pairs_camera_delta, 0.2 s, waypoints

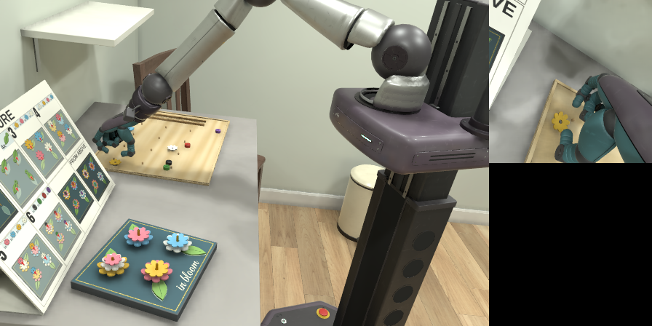R -353 -21 1166, -11 87 48, -97 -20 14, 21, tips 17 22 106, 17 72 108, 6 44 74, -10 40 66, -21 39 59. Base. Camera 1429, 11 -87 -48

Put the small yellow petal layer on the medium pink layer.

position x=+0 y=+0 z=-1 grip=+1 thumb thumb_x=+0 thumb_y=-1 thumb_z=+1 index index_x=+0 index_y=-1 index_z=+0 middle middle_x=+0 middle_y=+0 middle_z=+0 ring ring_x=+0 ring_y=+0 ring_z=+0 little little_x=+0 little_y=+0 little_z=+0 | base forward=+0 left=+0 turn_left=+0.0
